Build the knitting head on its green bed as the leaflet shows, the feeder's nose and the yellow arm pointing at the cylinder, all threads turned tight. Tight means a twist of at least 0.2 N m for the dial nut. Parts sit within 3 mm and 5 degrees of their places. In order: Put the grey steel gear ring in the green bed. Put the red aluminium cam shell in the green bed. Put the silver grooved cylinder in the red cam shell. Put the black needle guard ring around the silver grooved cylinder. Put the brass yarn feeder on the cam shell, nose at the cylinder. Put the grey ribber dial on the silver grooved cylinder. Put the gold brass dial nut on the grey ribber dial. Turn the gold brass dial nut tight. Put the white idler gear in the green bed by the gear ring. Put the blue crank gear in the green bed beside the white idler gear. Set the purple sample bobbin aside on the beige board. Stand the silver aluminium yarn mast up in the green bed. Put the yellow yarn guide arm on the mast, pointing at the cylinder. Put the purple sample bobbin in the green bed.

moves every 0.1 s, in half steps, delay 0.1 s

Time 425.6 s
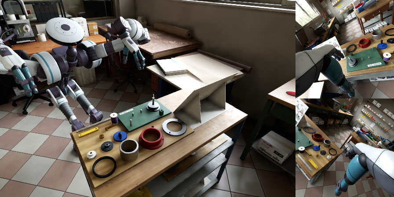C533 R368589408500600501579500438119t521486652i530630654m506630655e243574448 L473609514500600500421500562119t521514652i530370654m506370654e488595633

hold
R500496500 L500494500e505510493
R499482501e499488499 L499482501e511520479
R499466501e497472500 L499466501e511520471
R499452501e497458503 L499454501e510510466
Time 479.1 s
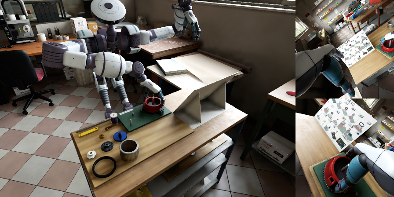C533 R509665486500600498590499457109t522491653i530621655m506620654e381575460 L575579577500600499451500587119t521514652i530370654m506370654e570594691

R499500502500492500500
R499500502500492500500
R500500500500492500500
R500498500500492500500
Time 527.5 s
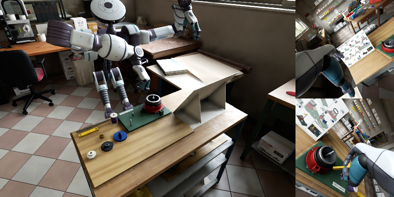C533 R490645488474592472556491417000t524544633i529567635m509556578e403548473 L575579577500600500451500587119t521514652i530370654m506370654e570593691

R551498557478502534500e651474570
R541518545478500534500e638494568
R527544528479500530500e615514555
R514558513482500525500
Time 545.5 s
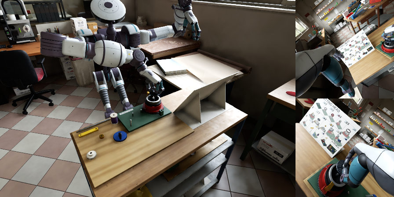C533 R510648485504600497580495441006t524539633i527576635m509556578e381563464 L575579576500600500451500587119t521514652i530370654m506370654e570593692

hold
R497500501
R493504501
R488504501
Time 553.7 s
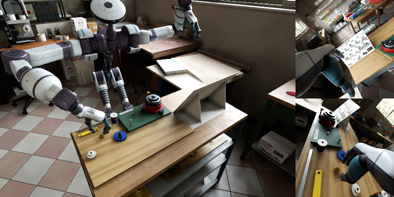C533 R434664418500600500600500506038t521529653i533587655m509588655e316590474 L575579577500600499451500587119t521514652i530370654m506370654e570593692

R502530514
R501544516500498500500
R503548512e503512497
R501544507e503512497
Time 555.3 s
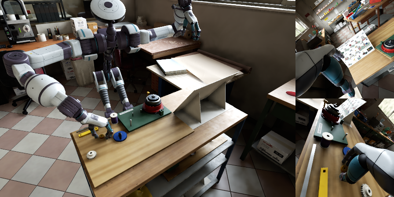C533 R434678421500600500600500507038t521528653i533587654m509588655e317593473 L575579577500600499451501587119t521514652i530370654m506370654e570593692

hold
hold
hold
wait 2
Rt500503500i500498500m500497500
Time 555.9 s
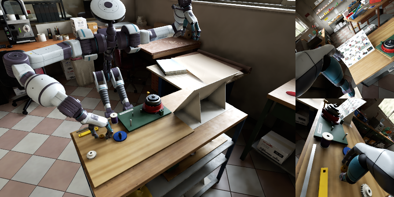C533 R434678421500600500600500507038t521529653i533587654m509587655e317594473 L575579577500600499451500587119t521514652i530370654m506370654e570593692

Rt500505500i500496500m500495500
Rt500505500i500496500m500495500
Rt500504500i500496500m500495500
Rt500504500i500496500m500495500
Rt500504500i500496500m500495500
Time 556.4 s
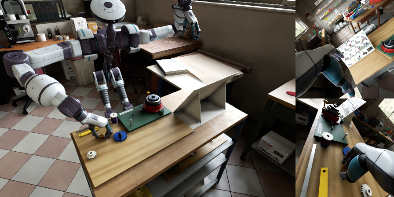C533 R434678421500600500600500507027t521534653i533582654m509581655e317593473 L575579577500600499451500587119t521514652i530370654m506370654e570593692

Rt500504500i500495500m500495500
Rt500505500i500495500m500495500
Rt500499500i500495500m500499500
Rt500505499i500499500m500498499
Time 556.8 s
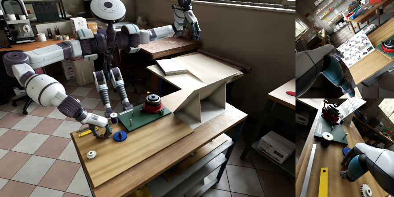C533 R434677421500600500600500507020t521536654i534577655m509576655e317593473 L575579577500600499451500587119t521514652i530370654m506370654e570593692

Rt501510497i499498499m500496498
Rt501514496i499497498m500495497
Rt501511497m500496498
Ri499494499m499494498
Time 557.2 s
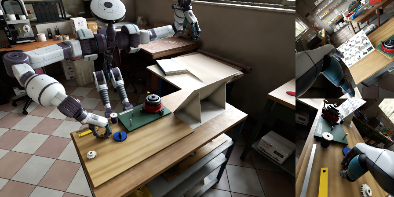C533 R434678421500600500600500507018t522538653i533578654m509576654e317594473 L575579577500600499451500587119t521514652i530370654m506370654e570593692

Rt501510498i499494499
hold
Rt501511497m500494498
hold
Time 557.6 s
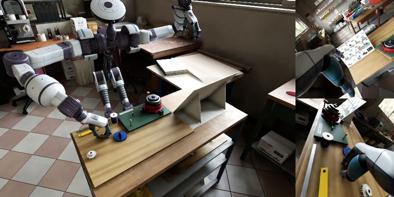C533 R434678421500600500600500507018t522538653i533577655m508575654e317593473 L575579577500600499451500587119t521514652i530370654m506370654e570593692

Rt500512497i499494498
hold
hold
R499480502t501513497
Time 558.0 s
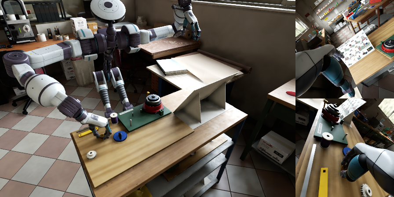C533 R434678421500600500600500507018t521538653i533577655m509575655e317594473 L575579577500600499451500587119t521514652i530370654m506370654e570593692

R506462507i499493498
R527450523t501514496m500493497
R552456544e517472492
R570460559e528466487
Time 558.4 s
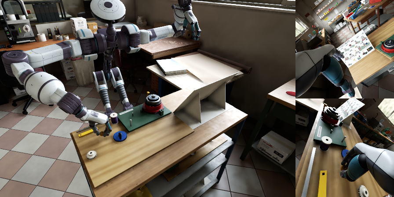C533 R437670424500600500600500507017t521538653i533577655m509575655e317590473 L575579577500600500451500587119t521514652i530370654m506370654e570593692

R579462567
R579464572
R580462570e542468484
R579464572e547462484
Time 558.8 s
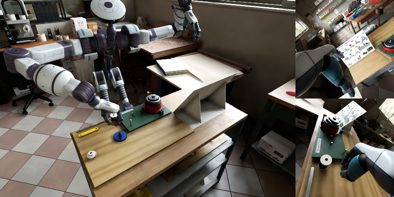C533 R453663438499600500600501507017t521538653i533577655m509575655e325584470 L575579577500600500451500587119t521514652i530370654m506370654e570593692

R580464570e551462484
R582462571e559466483
R579464572e558466485
R579464572e566462486
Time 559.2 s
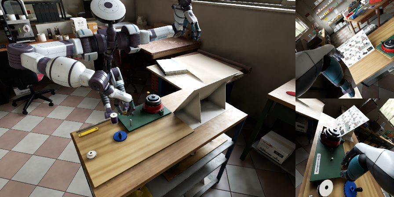C533 R470655452499600500600501507017t521538653i533577655m509575655e337576466 L575579577500600500451500587119t521514652i530370654m506370654e570592692

R580466570e567458489
R580464570e575460490
R580462570e571460493
R580464570e577460496
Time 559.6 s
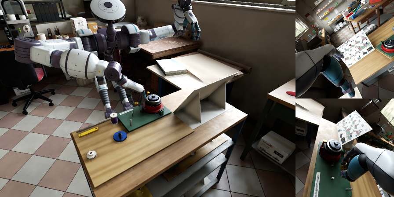C533 R486648466499600500600501507017t521538653i533577655m509575655e352568464 L575579577500600500451500587119t521514652i530370654m506370654e570592692

R579464572e580460499
R579464572e580456504
R576468568e579462506
R558492551e562476504
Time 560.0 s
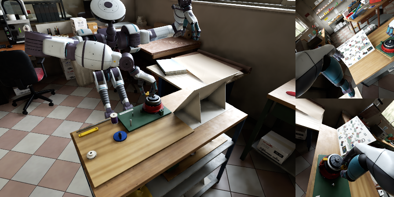C533 R502641481499600500600501507017t522538653i533577655m509575655e369559465 L575579577500600500451500587119t521514652i530370654m506370654e570592692

R535520529
R513524510
hold
hold
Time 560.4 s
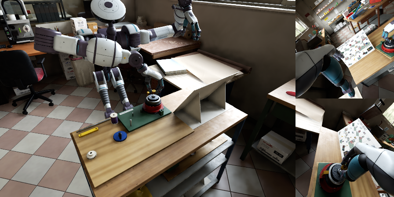C533 R509643486499600500600501507017t522538653i533577655m509575655e375559465 L575579577500600500451500587119t521514652i530370654m506370654e570593692

hold
hold
R497502501499502497500
R496506500
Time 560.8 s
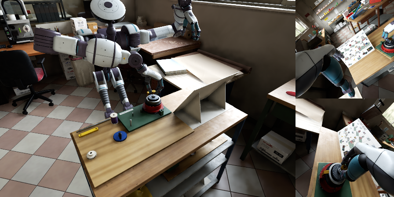C533 R509643486499600500600501507017t522538653i533577655m509575655e374559465 L575579577500600499451500587119t521514652i530370654m506370654e570593692

R494508499
R496510500
R499510502
R501510503
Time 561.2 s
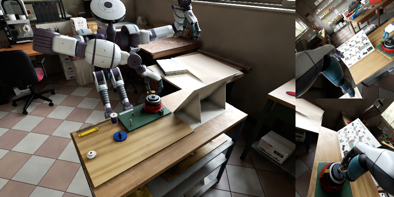C533 R508645486500600499600500506017t522538653i533577655m509575655e373559464 L575579577500600499451500587119t521514652i530370654m506370654e570593692

R502510501
R500510500
R498510499
R497508501
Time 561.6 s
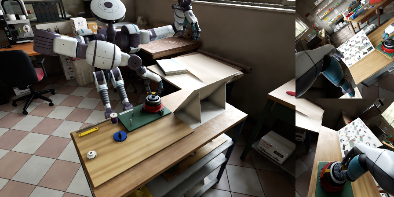C533 R508647486501600499600500506017t521538653i533577655m509575654e374560464 L575579577500600499451500587119t521514652i530370654m506370654e570593692

R500500500
R500498500
hold
hold
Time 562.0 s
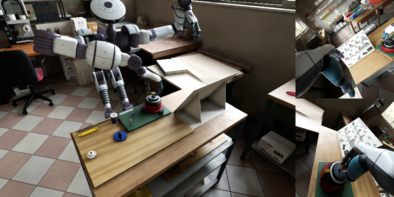C533 R508647486500600499600500506017t522539653i534577655m509575654e374560464 L575579577500600499451500587119t521514652i530370654m506370654e570593692

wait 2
R497500501t500512497m500494498
R497500501500504500500t500511497
R497502501500522500500t500510497m500495498e500486504
R497502501500542500500i499493498e503504499
R497502501500556500500t500509498i499494498e504514495
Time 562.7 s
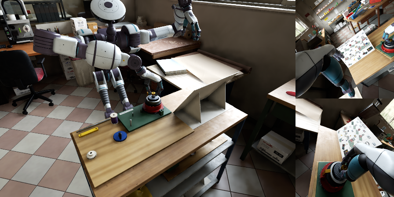C533 R508647486501600500600499497018t521539653i534577655m509576655e374560464 L575579577500600499451500587119t521514652i530370654m506370654e570592692

R498502499500562500500
R500500500500568500500
R500500500500576500500t501508498e548484507
R500500500498586499500
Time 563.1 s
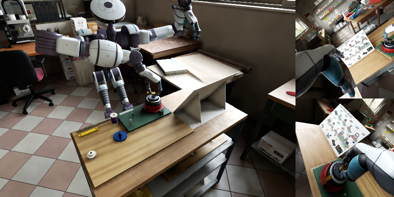C533 R508647487500600500589500454018t520538653i534577655m509577655e379560464 L575579577500600500451500587119t521514652i530370654m506370654e570593692

R500500500498598499500t502508498e591474518
R500500500500608500500e612474525
R500500500499614502500e625474534
R500500500498616504500
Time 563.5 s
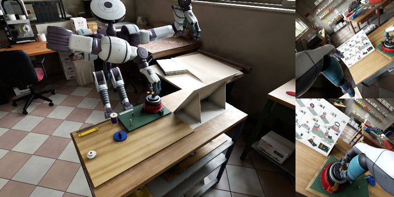C533 R508647487502600501538500407018t521538653i534577654m509576654e398556468 L575579577500600500451500587119t521514652i530370654m506370654e570592692

R500500500498614504500e618500535
R500500500498614504500
R498500499498614504500e597510534
R498502499498598504500e578484540
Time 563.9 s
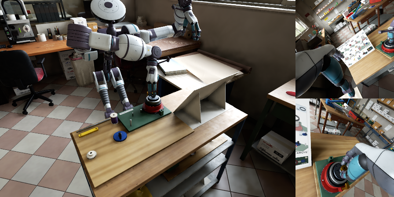C533 R508647487502600500460501409018t521537653i534577654m509575654e419557474 L575579577500600500451500587119t521514652i530370654m506370654e570593692

R500500500498556504500t501510498m500497499
R498500499499520502500
R498500499
hold
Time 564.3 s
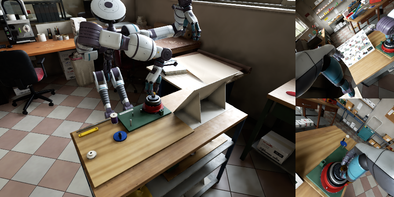C533 R508647487501600499430500428018t521537653i534576654m509575654e424555478 L575579577500600499451500587119t521514652i530370654m506370654e570593692

Rt501506498i499497499m500498499
Rt500501500i500499500m500499500
Rt500499500i500501500m500501500
hold
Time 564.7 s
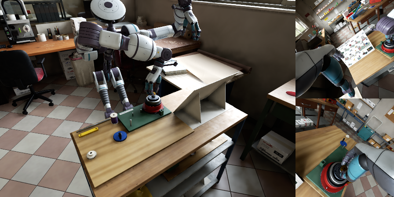C533 R508647487501600499431500428021t521535654i534577654m509576654e425555478 L575579577500600499451500587119t521514652i530370654m506370654e570593692

Ri500501500m500501500
Rt500499500i500501500m500502500
Rt500496500i500504500m500505500
Ri500505500m500507500
Rt501498500
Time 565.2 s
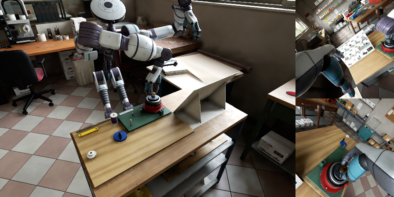C533 R508647487500600499431500428029t521532654i534581654m509581654e425555478 L575579577500600499451500587119t521514652i530370654m506370654e570593692

Rt501501499
hold
Rt500501500
R500500500500484500500
R500500500500442500500e464478492
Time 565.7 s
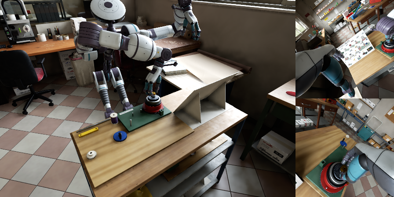C533 R508647487500600499431500428030t521532653i534583654m509583654e424555477 L575579577500600499451500587119t521514652i530370654m506370654e570593692

R497500501499404502500
R496498500497388501500e416474477
R497498501498386499500
R500498500501386498500e386498465
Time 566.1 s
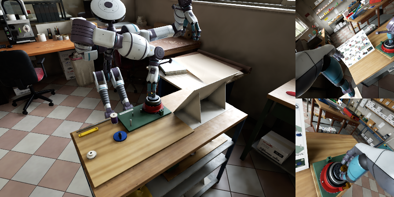C533 R508647487499600499489499401030t521533653i534583654m509583654e410550473 L575579577500600499451501587119t521514652i530370654m506370654e570593692

R498500499501386498500e375508465
R498500499501386498500
R496498498501390498500e384530471
R496498498501402498500
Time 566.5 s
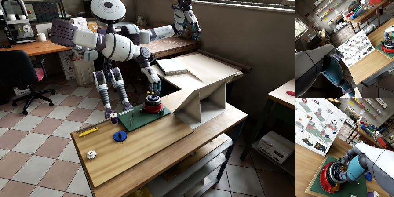C533 R508647487499600498564500423030t521533653i534583654m509583654e387553467 L575579577500600499451501587119t521514652i530370654m506370654e570593692

R498498499502414496500e426506492
R500502500503424497500e450498499
R503498499501434498500
R501498498501442498500
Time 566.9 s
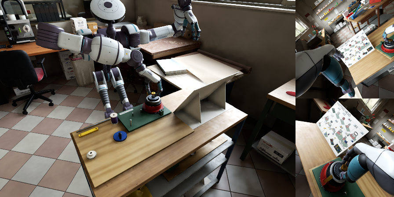C533 R507647487500600498596500472030t521533653i534583654m509583654e377554466 L575579577500600499451501587119t521514652i530370654m506370654e570592692

R499500497503446499500e482522492
R500500496503446499500e489526491
R502500496503446499500
R501500498503446499500
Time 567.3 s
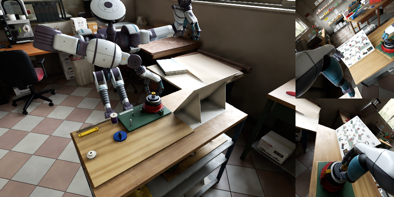C533 R507647487501600498599499510030t521533653i534583654m509583654e374559464 L575579577500600499451500587119t521514652i530370654m506370654e570593692

R501502498502446501500e502580477
R501502498502442501500
R500500500501432503500
R500502500501422503500e542580486
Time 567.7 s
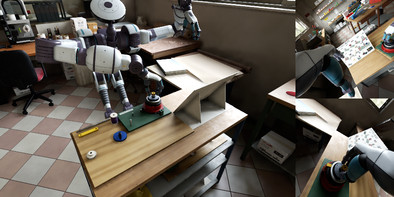C533 R508647487501600498587499548030t521533653i534583654m509583654e376576460 L575579577500600499451500587119t521514652i530370654m506370654e570593692

R500500500501412503500e567562493
R502502501501398503500
R502500501501390503500e613542508
R504502502500386504500e624526518
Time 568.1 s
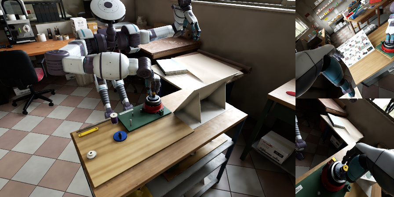C533 R507647487502600499540500592030t521533653i534583654m509583654e391588459 L575579577500600500451500587119t521514652i530370654m506370654e570593692

R504498502498386504500e627506526
R503500503497384505500
R502500501497406505500t500503500i500498500m500497500e597496529
R501506503498448504500t500505500i500496500m500495500
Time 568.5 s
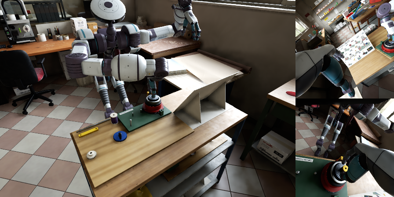C533 R508647487503600500462501592030t521533653i534583654m509583654e413590464 L575579577500600500451500587119t521514652i530370654m506370654e570593692

R500504500t500505500i500496500m500495500
Rt500500499i500496500m500495500
R498502499499520502500i500496500m500495500
R500502500499562502500i500496500m500495500e450500484
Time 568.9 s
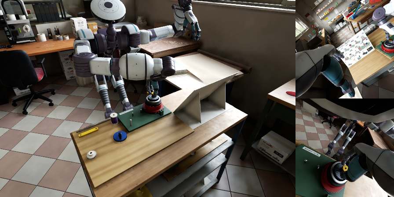C533 R508648487502600500451501587022t521534653i534578654m509577655e414590465 L575579577500600500451500587119t521514652i530370654m506370654e570593692

R498500499500598500500i500495500m500501500e409498473
R496498498501614498500t500499500i500495500m500501499e385494471
R495498496502616496500t500501500i499500500m500497499e381486476
R497498497503614495500t501505500i499499499m499494499e378472483
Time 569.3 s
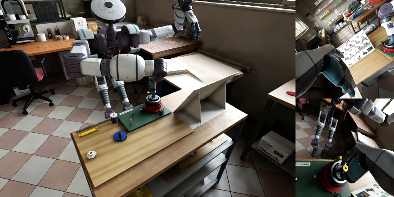C533 R508648487500600498515502599021t521534653i534573655m510578655e395588460 L575579577500600499451500587119t521514652i530370654m506370654e569592692

R501498498503610493500t501509499i499498499m499491498
R499498497503600495500m499491497e406450498
R497498497503590495500e429432507 Le501502498
R499498497503578495500
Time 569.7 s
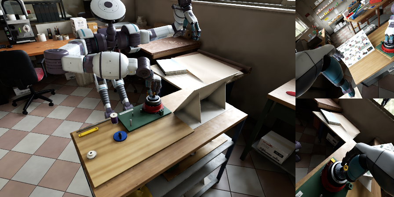C533 R508648487499600498577502563018t522537653i533574655m509577656e378577460 L575579577500600499451501587119t521514652i530370654m506370654e569592693

R499498497503566495500i499496498e466422517
R499496497500558496500t499505498
R497498497499556497500
R497496497501554498500
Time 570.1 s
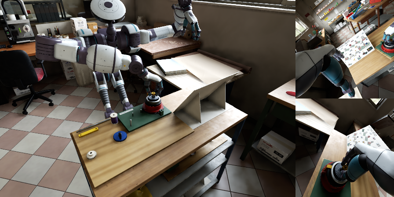C533 R508648487501600499597500522018t523537653i533575654m509577656e375560464 L575579577500600499451500587119t521514652i530370654m506370654e570593692

R497496497501554498500e508444521
R497498497498554499500e504484506
R497498497498554499500
R497498497499558497500
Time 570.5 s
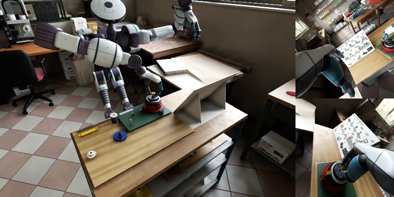C533 R508648487500600499599500485018t523537652i533575654m509577656e376555466 L575580577500600499451500587119t521514652i530370654m506370654e570593692

R497496497499568497500
R496496498500576500500e541484508
R496496498500586500500
R498498499500600500500e591472522
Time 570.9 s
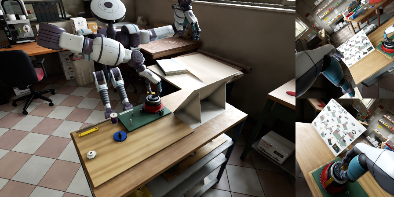C533 R508648487501600500581499441018t523538652i534576654m509577656e384553467 L575579577500600500451500587119t521514652i530370654m506370654e570593692

R498498499500610500500t498505499
R497496501497614501500e622474536
R497498501498616504500e623484539
R497498501498616504500m500495498
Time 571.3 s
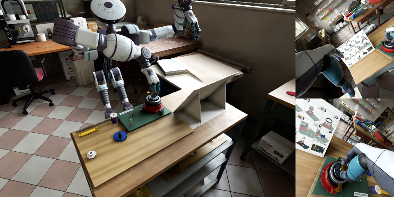C533 R508648486502600500517500402018t522537652i534576654m509575655e406549473 L575579577500600500451500587119t521514652i530370654m506370654e570593692

R497498501499616502500e608514534
R497498501499614502500
R497498501500594504500e569518523
R499498502500552504500
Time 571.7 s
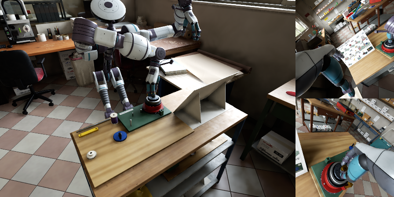C533 R508648486502600500441501419018t521536653i533575654m509575655e423553478 L575579577500600500451500587119t521514652i530370654m506370654e570593692

hold
R497498503
hold
Rt500504499i500498500m500498499
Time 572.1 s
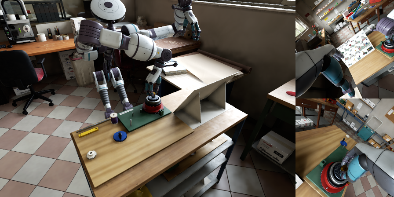C533 R508648486500600499431500428018t521536653i533575654m509575655e425553479 L575579577500600500451500587119t521514652i530370654m506370654e570593692

Rt500501500i500499500m500501500
Rt500499500i500501500
Rm500501500
Rt500499500i500501500m500501500
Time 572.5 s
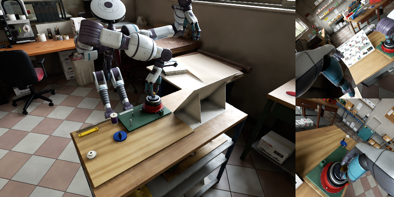C533 R508648487500600499431500428021t521535653i534576655m509576655e425553479 L575579577500600499451500587119t521514652i530370654m506370654e570593692

Rt500499500m500502500
Rt500496500i499504500m500504500
Ri499504499
Rt500498500
